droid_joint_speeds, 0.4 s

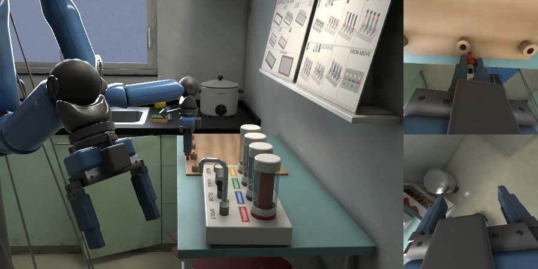R joints 42 -5 126 -1 -93 1, 377 -486 201, 34 -32 -88, -68 -73 0, 94. L joints 11 10 87 0 -97 -18, 489 297 56, 0 0 -100, -12 -99 0, 16. Torso joints 824. Base. Camera 455 -972 486, 6 96 -28, 100 -6 2

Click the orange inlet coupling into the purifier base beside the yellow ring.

[0.00, 0.00, 0.00, 0.00, 0.00, 0.00, 0.00, 0.00, 0.00, 0.09, 0.00, -0.09, 0.00, 0.91, 0.000, 0.000, 0.000, 0.000]
